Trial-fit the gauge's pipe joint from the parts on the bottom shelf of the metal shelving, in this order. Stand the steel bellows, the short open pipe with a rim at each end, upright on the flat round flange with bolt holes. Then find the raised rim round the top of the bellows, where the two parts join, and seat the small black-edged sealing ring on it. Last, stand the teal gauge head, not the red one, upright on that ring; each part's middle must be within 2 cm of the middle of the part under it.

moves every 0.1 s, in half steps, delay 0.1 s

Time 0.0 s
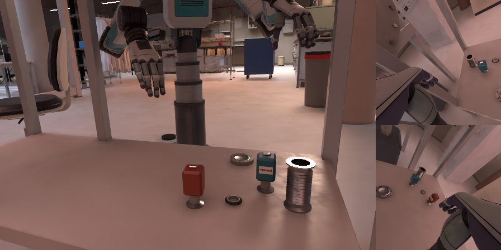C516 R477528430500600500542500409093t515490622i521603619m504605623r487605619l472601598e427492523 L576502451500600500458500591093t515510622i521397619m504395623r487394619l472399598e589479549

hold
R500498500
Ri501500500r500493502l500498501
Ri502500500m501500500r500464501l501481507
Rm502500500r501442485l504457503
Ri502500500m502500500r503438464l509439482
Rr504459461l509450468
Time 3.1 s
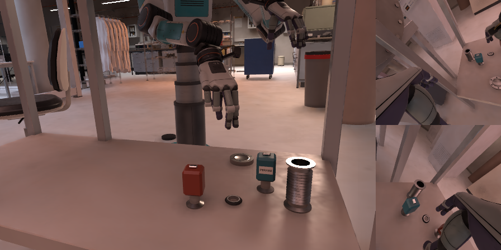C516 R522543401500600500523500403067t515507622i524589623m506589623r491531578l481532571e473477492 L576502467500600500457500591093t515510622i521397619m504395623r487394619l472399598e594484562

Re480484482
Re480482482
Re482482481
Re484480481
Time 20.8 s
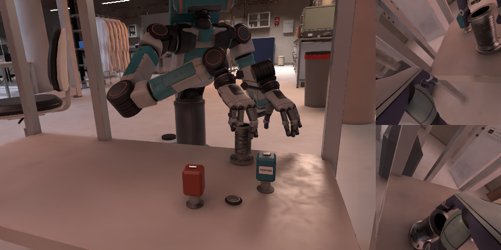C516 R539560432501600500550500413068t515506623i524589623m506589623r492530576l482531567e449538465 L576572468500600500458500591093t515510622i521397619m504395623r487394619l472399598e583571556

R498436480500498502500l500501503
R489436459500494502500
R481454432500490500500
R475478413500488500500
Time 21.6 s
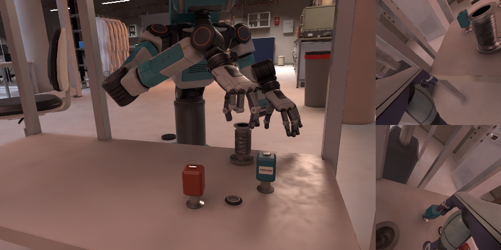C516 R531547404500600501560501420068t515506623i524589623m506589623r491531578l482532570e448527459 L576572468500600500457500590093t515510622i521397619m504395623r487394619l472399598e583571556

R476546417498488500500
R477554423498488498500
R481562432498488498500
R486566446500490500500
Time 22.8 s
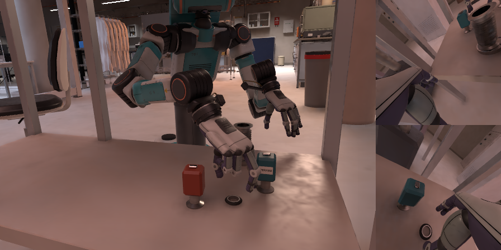C516 R524570378500600500571500429068t515506623i524589623m506589623r491531578l482532570e456529458 L576572467500600500458500591093t515510622i521397619m504395623r487394619l472399598e583571556

R498530502
R500540502i500496500m500495500
R500540502t500502500i500495500m500496500
R500534502
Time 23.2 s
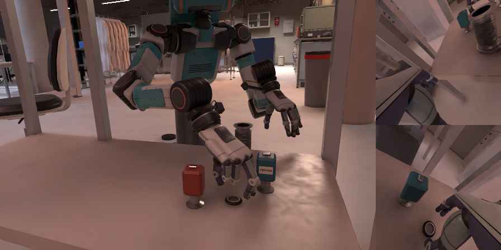C516 R524577378500600500571500429059t515511622i524586623m507584623r491531578l482532570e457532459 L576572468500600500457500591093t515510622i521397619m504395623r487394619l472399598e583571556

R500524500t500502500i500497500
R500512500t499500500
Rt500505500i500496500m500496500r500500498l501500499
Rt500511499i500494500m499494499r500499496l501499496
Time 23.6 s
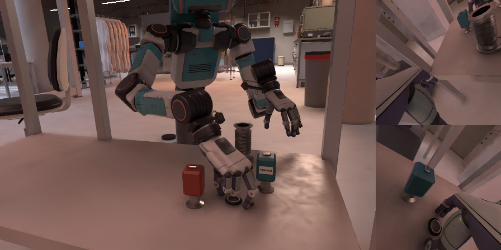C516 R524581378500600500571500429055t516512622i524582623m507582623r491531578l482532570e458533460 L576572468500600500457500590093t515510622i521397619m504395623r487394619l472399598e583571556

Rt500513499i500493500m499494499l502499496
Rt499501500i500499500m500500501r500500501l500500502 L500498500
Rt499499501i500498500m500498501
Rt499501501i500496500m500497501
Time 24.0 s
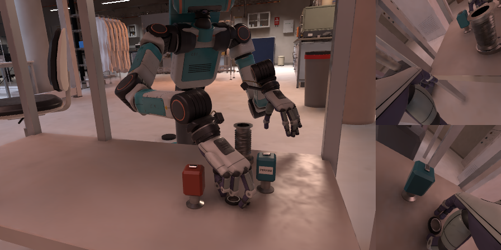C516 R523581378500600500570500429043t515519621i524576623m506576622r492531576l482531568e458533460 L576572468500600500458500591093t515510622i521397619m504395623r487394619l472399598e583571556

Rt500505500m500496500l500501502
Rt500502500
Rt500504500
Rt500502500i500499500
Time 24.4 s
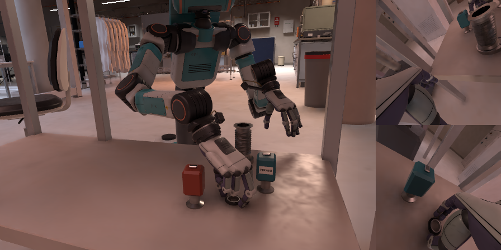C516 R524581378500600500571500429038t515519622i524572623m506572623r491531578l482532570e458533460 L576572468500600500457500591093t515510622i521397619m504395623r487394619l472398598e583571556

Rt501507499i500496500m500497500r500500498l501500499
Rt501512497i499494499m500494498r500499496l501499496
Rt501513497i499494499m500494498l502499496
R498500502t500509498m500495499r500499496l502499496
R498484500i500495499m500495499r500499496l502500496e491490496
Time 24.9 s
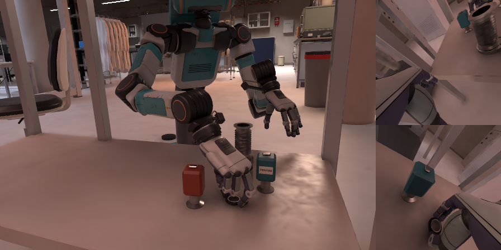C516 R524581378500600500571500429030t515524621i523568623m506569622r492530575l483531566e458533460 L576572468500600500457500590093t515510622i521397619m504395623r487394619l472399598e583571556

R500462502r500499496l501499496e488482492
R502434508t500505499r500499496l501499496
R506420517t500503500i500499500m500498500r500499496l500499496
R509414533t500501500m500499500r500499496l500500498
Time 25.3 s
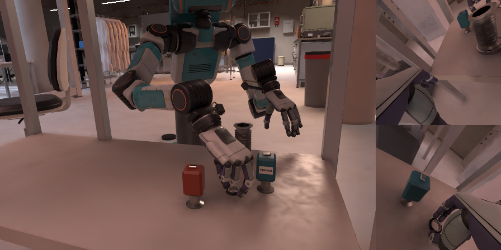C516 R524571379500600500571500429027t515526621i523566622m506568622r492529571l484530561e454529458 L576572467500600500457500590093t515510622i521397619m504395623r487394619l472399598e583571556

R515416550t500500501i500501500m500500501r500500497l500501500
R518428564r500501499l500501503
R520440575r500501501l500501505
R523452585t500501500r500501503l500501505
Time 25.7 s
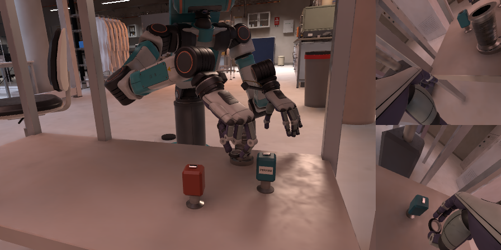C516 R528554392500600500570500429029t515524622i524568622m506569623r492529569l483531561e448527459 L576572467500600500457500590093t515510622i521397619m504395623r487394619l472398598e583571556

R525464589i500499501r499501503l500501505
R528474592r499501502l500501504
R531480596r500500502l500500504
R528486592t500501500l500500503e500506502
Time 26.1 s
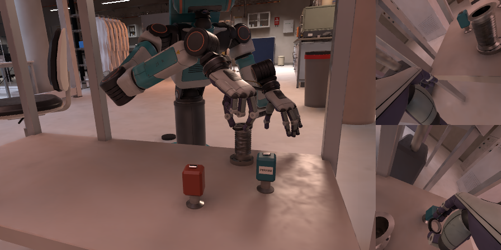C516 R534547412500600500570500429030t515524622i524568623m506569623r491531574l483532565e446529460 L576572467500600500458500591093t515510622i521397619m504395623r487394619l472398598e583571556

R527492586r500500501e504506501
R521496569l500501502
R517498552i500500499
R508500527
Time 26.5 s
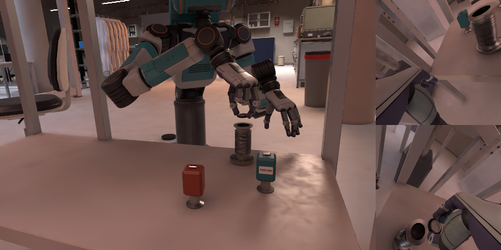C516 R539545429500600500570500429030t515523622i524567623m506569623r492531576l482532568e448530461 L576572467500600500457500590093t515510622i521397619m504395623r487394619l472399598e583571556

hold
R500498500l500500501
hold
R500498500
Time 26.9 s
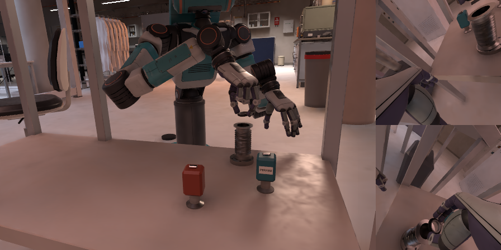C516 R539545431500600500570500429030t515523622i524568622m506569623r491531576l482532568e448530461 L576572467500600500458500591093t515510622i521397619m504395623r487394619l472399598e583571556

R500498502r500500501
R502504502
R507516503
R505522503r500500499
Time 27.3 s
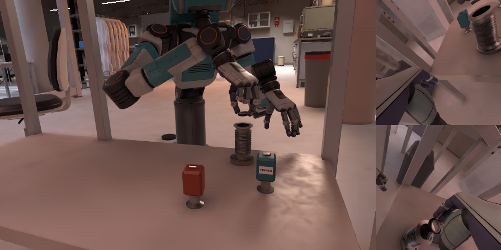C516 R540546431500600500571500429031t515523622i524568622m506569623r491531577l482532569e448531461 L576572467500600500457500590093t515510622i521397619m504395623r487394619l472398598e583571556

R502522502
R498522502
R498518502
R498510500
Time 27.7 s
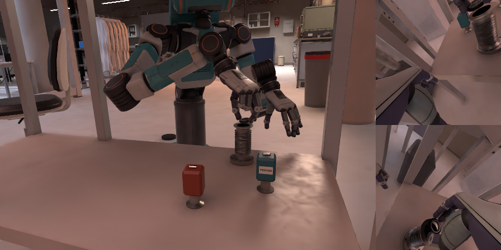C516 R541551431500600501571500429031t515523622i524568622m506569623r491531577l482532569e447533462 L576572467500600500457500590093t515510622i521397619m504395623r487394619l472399598e583571556

hold
hold
hold
Rt500501500m500499500
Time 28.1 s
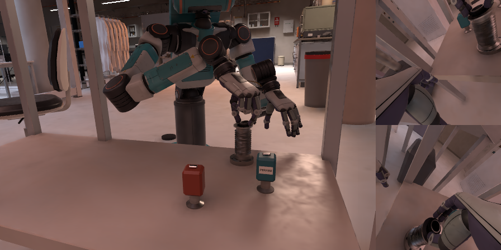C516 R541552431500600500571500429031t515523622i524568622m506569623r491531577l482532569e447534463 L576572467500600500457500591093t515510622i521397619m504395623r487394619l472399598e583571555

Rt500501500m500499500
R500498500t500499500i500501500m500501500
Rt500499500
Rt500498500i500502500m500502500
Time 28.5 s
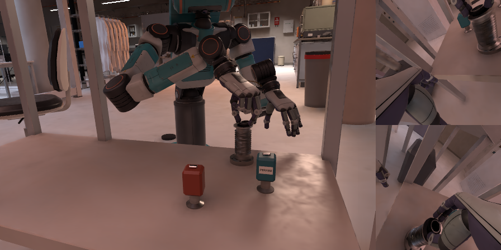C516 R541552431500600500571500429032t515522622i524568622m506570623r491531577l482532569e447534463 L576572468500600500457500590093t515510622i521397619m504395623r487394619l472398598e583571556

R498498500i500502500m500502500
Rt500495500i500505500m500505500r500500501
Rt500493500i500509501m500509500l500500501
Ri500510501m500509500l500501502
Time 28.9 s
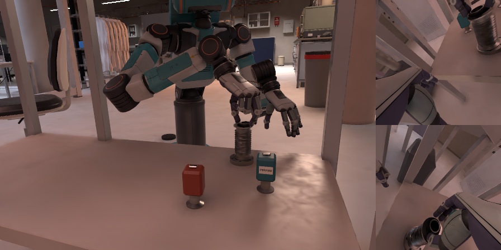C516 R540552431500600500571500429039t515519623i524572623m506573623r491531577l482532569e447534463 L576572467500600500458500591093t515510622i521397619m504395623r487394619l472398598e583571555

Ri500507500
hold
hold
R502488500500498500500
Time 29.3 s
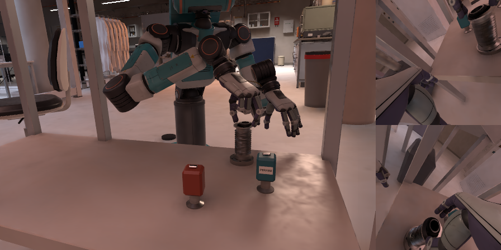C516 R540552431500600500570500429051t515514622i524580623m506581623r491531578l482532570e447534463 L576572467500600500458500591093t515510622i521397619m504395623r487394619l472399598e583571555

R502468498
R503462477500492500500
R507476447500482500500
R509494427500474500500
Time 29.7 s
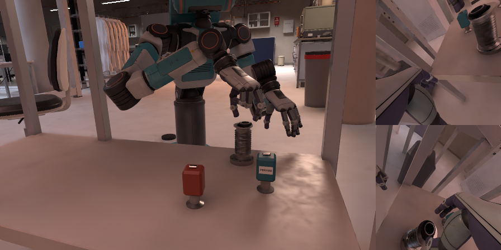C516 R541547427500600501574501433052t515514622i524581623m506581623r491531578l482532570e449530460 L576572467500600500457500591093t515510622i521397619m504395623r487394619l472399598e583571556

R507506419500470498500
R508514414500468498500
R510516416498468500500
R511518420498470500500
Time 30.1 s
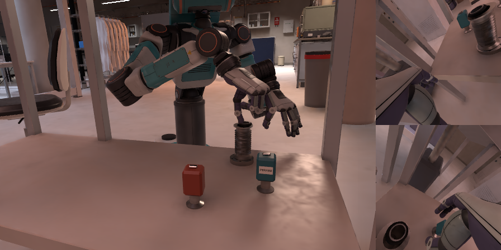C516 R542549409500600501588501452052t515514622i524581623m506581623r491531578l482532570e455526457 L576572467500600500457500590093t515510622i521397619m504395623r487394619l472399598e583571556

R508516425498472498500
R504512434498478498500
R503508448498486500500
R501504467
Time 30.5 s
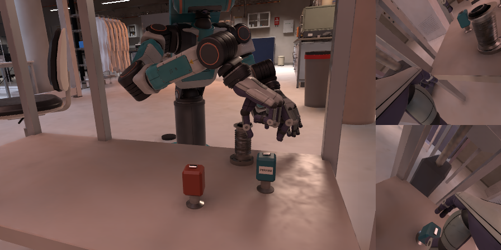C516 R544552393500600501595500469052t515514622i524581623m506581623r491531578l482532570e466522453 L576572467500600500457500590093t515510622i521397619m504395623r487394619l472398598e583571556

R499500486
R500498498500500500500
hold
hold
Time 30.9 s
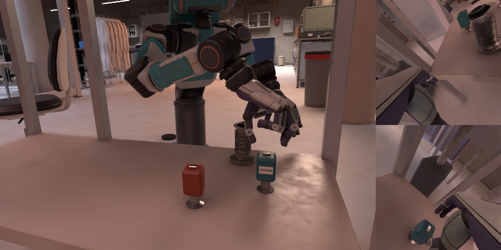C516 R545552390500600501596500471052t515514622i524581623m506581623r491531578l482532570e468521453 L576572467500600500457500590093t515510622i521397619m504395623r487394619l472398598e583571556

R497516503t500498499i500502500m500501499
R495536505t500496499i500504500m500504499
R497548503
R500548502
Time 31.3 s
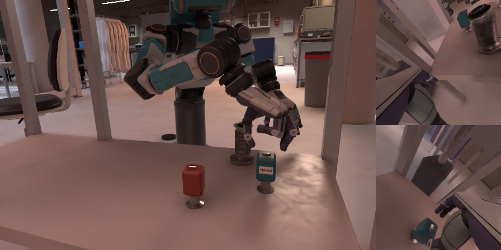C516 R544558390500600501596500471056t515512622i524583623m506583623r491531578l482532570e468524454 L576572468500600500457500590093t515510622i521397619m504395623r487394619l472399598e583571556

R502544502
R498534500
R496516499498502500500
R498504498
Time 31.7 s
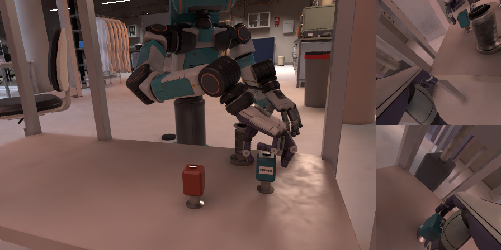C516 R544567390500600500596500471059t515511622i524584623m506585622r491531578l482532570e468527456 L576572467500600500457500591093t515510622i521397619m504395623r487394619l472398598e583571556

hold
hold
hold
R502498502
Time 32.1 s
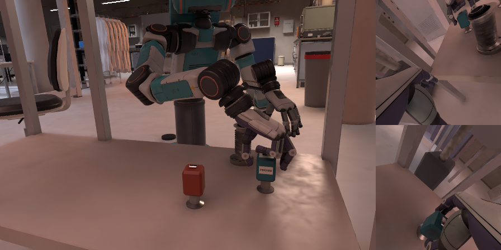C516 R544567390500600500595500470059t515511622i524584623m506585622r491531578l482532570e468527456 L576572467500600500458500591093t515510622i521397619m504395623r487394619l472399598e583571555

Rt500502500i500495500m500497500
R500498502t500503500i500493500m500495500
hold
Rt500503500i500494500m500495500
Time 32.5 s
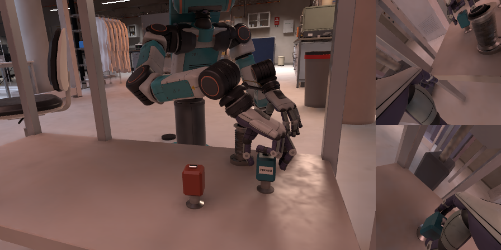C516 R544567390500600500595500470052t515513622i524578623m506581622r491531578l482532570e468527456 L576572467500600500457500590093t515510622i521397619m504395623r487394619l472398598e583571556

Ri500495500m500496500
R500498500t500503500i500495500m500496500
Rt500503500i500501500m500496500
R502498502t500503500m500496500
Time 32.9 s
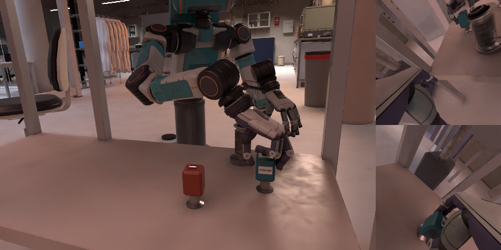C516 R544567390500600500595500470044t515516622i524574623m506576622r491531578l482532570e468527456 L576572467500600500458500591093t515510622i521397619m504395623r487394619l472399598e583571556

Rt500503500m500496500
Rt500504500m500496500
Rt500499500m500496500
Rt500501500m500501500
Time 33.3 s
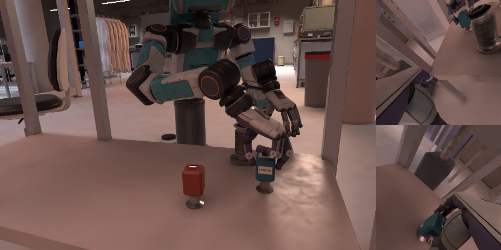C516 R544567390500600500595500470043t515517622i524577623m506572623r491531578l482532570e468527456 L576572467500600500457500590093t515510622i521397619m504395623r487394619l472399598e583571556

Rt500508499i499496500m500498499r500500498l501500499
Rt501516497i499492499m500495498r500499496l501499496
Rt501519496i499491499m500491498l502499496
Rt501516496m500490497r500499496l502499496
R498488500t501517496i500492499m500488497r500499496l502500496
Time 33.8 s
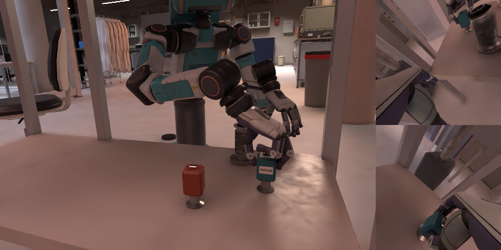C516 R545567390500600500596500470038t515521622i523573623m506573623r492530575l483531566e468527456 L576572467500600500457500590093t515510622i521397619m504395623r487394619l472399598e583571556

R496472501r500499496l501499496e490486494
R497450513500504500500r500499496l501499496e480484494
R498434527500512500500i499493499m499489497r500499496l500499496e469488499
R497430542500518500500e459492501 L500500500
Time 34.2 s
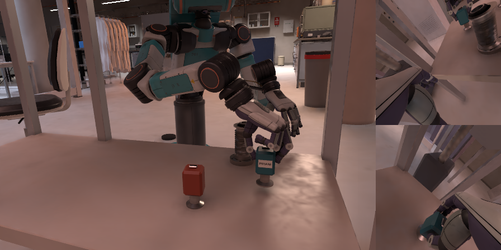C516 R544560393500600500595500468037t515520622i524573623m507572623r492529571l484530561e464525455 L576572468500600500457500590093t515510622i521397619m504395623r487394619l472399598e583571556

R491428553500524500500r500499496l500500498 L498498500
R491428561500526500500r500499496l501501498
R492428565502526498500 L500498500
R494432569502526500500
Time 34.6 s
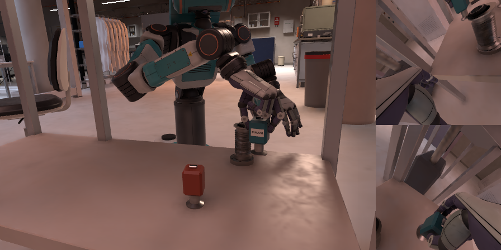C516 R543544405500600499587500451037t515520622i523573623m506572623r492528567l484531558e455523455 L576572468500600500458500591093t515510622i521397619m504395623r487394619l472399598e583571556

R493436573502526500500r500500497l500500499
R496440575500524500500
R493448573500522502500
R494460565502518502500
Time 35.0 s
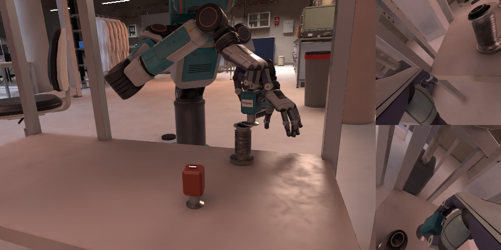C516 R541531421500600499576499435037t515520622i523573623m506572623r492528565l483531556e452521455 L576572468500600500458500591093t515510622i521397619m504395623r487394619l472398598e583571556

R495474552502512500500
R497486535
R499494516
hold
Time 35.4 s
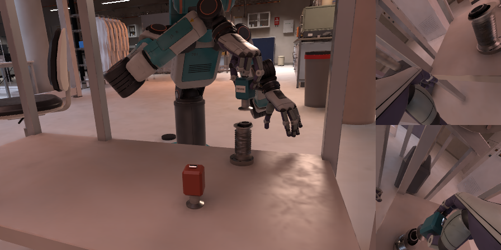C516 R540526431500600500571500429037t515520622i523573623m506572623r492528565l483531556e452521455 L576572468500600500457500590093t515510622i521397619m504395623r487394619l472399598e583571556

hold
hold
L500498500
R500498500
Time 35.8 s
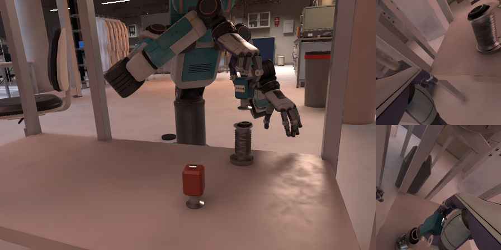C516 R540526431500600500571500429037t515520622i523573623m506572623r492528565l483531556e452521455 L576572468500600500458500591093t515510622i521397619m504395623r487394619l472399598e583571556

R504498501
hold
hold
R500496500
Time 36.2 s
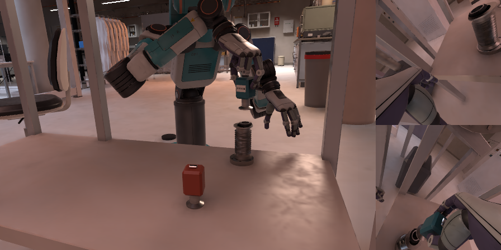C516 R541526431500600500571500430037t515520622i523573623m506572623r492528565l483531556e453521455 L576572467500600500457500590093t515510622i521397619m504395623r487394619l472399598e583571556

hold
R500500502
R503512503
R507526505
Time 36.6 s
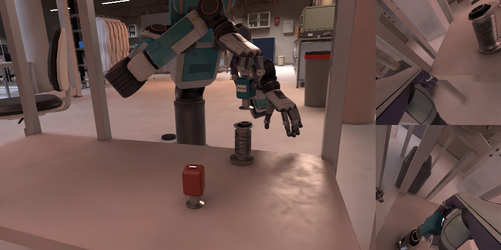C516 R541527431500600500571500430037t515520622i523573623m506572623r492528565l483531556e453521455 L576572467500600500457500590093t515510622i521397619m504395623r487394619l472399598e583571556

R507534503
R502536502
R500528502t500518495r500501498
R500520502
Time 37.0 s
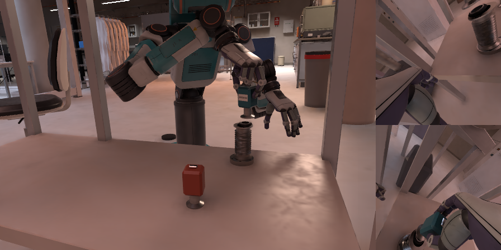C516 R542535431500600500571500430037t515520622i523573623m506572623r492528565l483531556e452525457 L576572467500600500457500590093t515510622i521397619m504395623r487394619l472399598e583571556

R498510500
hold
hold
R500498500 L500500500
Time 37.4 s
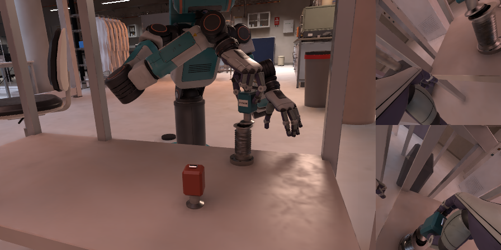C516 R542537431500600500571500430037t515520622i523573623m506572623r492529564l483531556e451526457 L576572468500600500457500590093t515510622i521397619m504395623r487394619l472399598e583571556

R498500500t500513497i500495500m500492498 L498498498
Rt500505499i500498500m500497499r500500499
Rt500499500i500501500m500501500r500499500
R500500500r499500500
